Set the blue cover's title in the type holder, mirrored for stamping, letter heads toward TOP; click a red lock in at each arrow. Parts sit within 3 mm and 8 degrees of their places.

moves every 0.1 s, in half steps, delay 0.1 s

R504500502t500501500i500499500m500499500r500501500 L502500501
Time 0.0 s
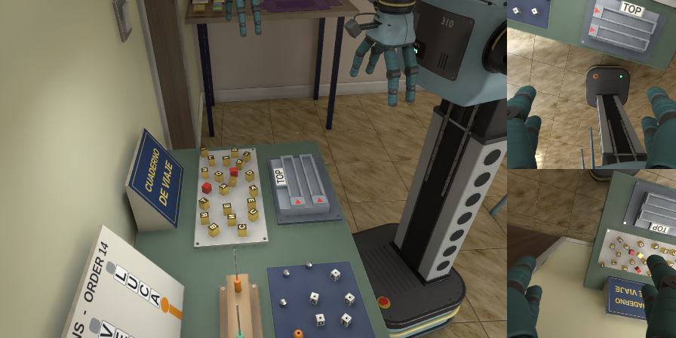C539 R490570485500600500533500406112t519434631i519566631m481566631r481434631e544530539 L559578414500600500467500594112t519566631i519434631m481434631r481566631e617538366

Rt500508501i500498500m500498500r500502500
Rt500520504i500486504m500486504r500508502
R502498501t500530504i500484504m500484504r500508502
Rt500529502i500483504m500483504r500509502
Rt500523499i500483503m500483503r500507501
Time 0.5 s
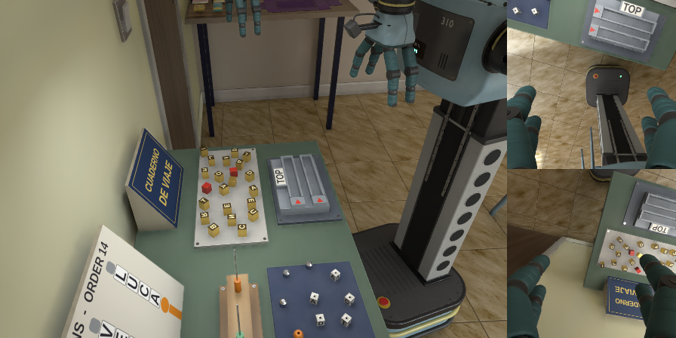C539 R490570485500600500533500406078t519459635i519553635m481553635r481441633e544530538 L559579414500600500467500594112t519566631i519434631m481434631r481566631e617538366

Rt500516496i500483501m500483501r500506500
Rt500510496i500486500m500483500r500506500
Ri500490500m500483500r500506500
Ri500492499m500483499r500506500
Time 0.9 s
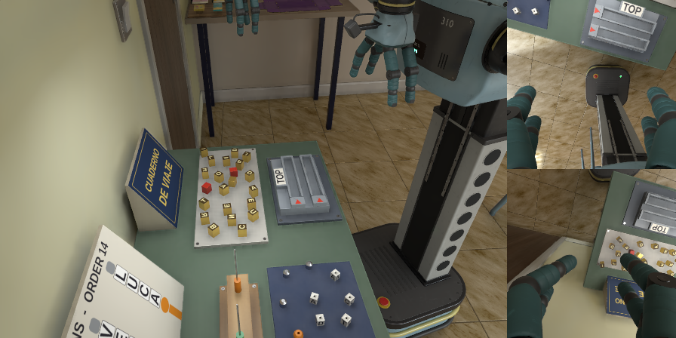C539 R490570485500600500533500406040t519479632i519535636m481534636r481449633e544530538 L559579414500600500467500594112t519566631i519434631m481434631r481566631e617538366

Ri500493499m500484498r500506500
Ri500494498m500484497r500505499
Ri500495498m500484496r500505499
Ri500495498m500484495r500505499
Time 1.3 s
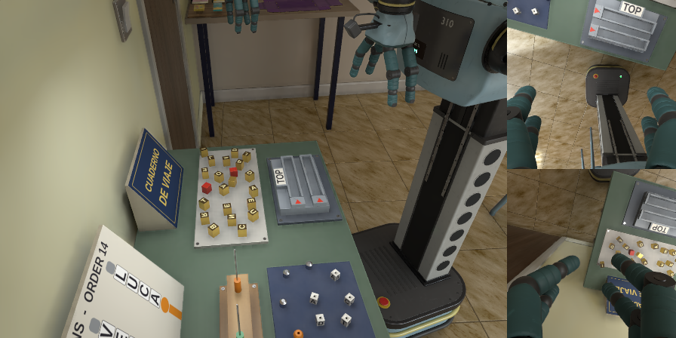C539 R490570485500600500533500406031t519480631i519528635m481515634r481455633e544530538 L559579414500600500467500594112t519566631i519434631m481434631r481566631e617538366

Ri500495498m500485494r500505499
Ri500495498m500485493r500505499
Ri500496498m500486492r500504499
R505498504i500497498m500489493
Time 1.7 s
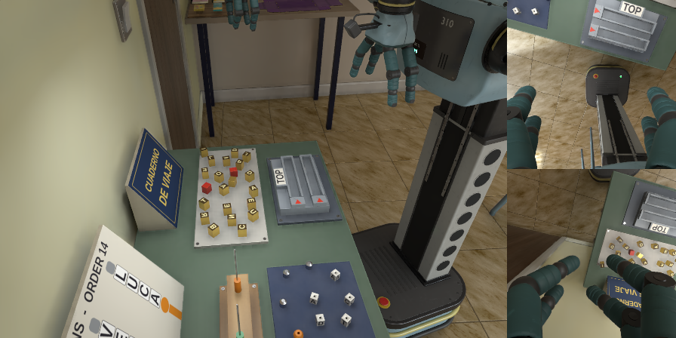C539 R490570485500600500533500406026t519480631i519522633m481497628r481461632e544530538 L559579414500600500467500594112t519566631i519434631m481434631r481566631e617538366

Rm500492494
Rm500494494
Rm500496495
Rm500497495
